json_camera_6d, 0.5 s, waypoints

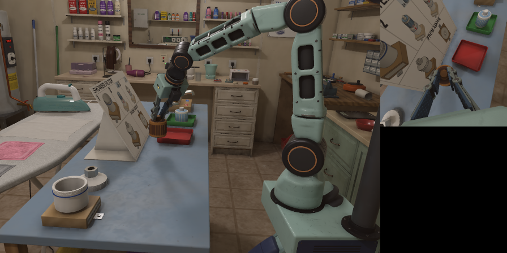R -117 -47 1089, -35 59 72, 84 -15 52, 23. Base. Camera 1329, 3 -95 -32
{"arm": {"position": [-0.117, -0.047, 1.089], "rotation": [-0.419, -0.790, 0.447, 0.838, -0.148, 0.525], "gripper": 0.023}, "base": [0.000, 0.000, 0.000]}

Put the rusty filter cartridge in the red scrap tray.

{"arm": {"position": [-0.056, -0.072, 1.231], "rotation": [-0.219, -0.817, 0.533, 0.956, -0.070, 0.285], "gripper": 0.000}, "base": [0.000, 0.000, 0.000]}
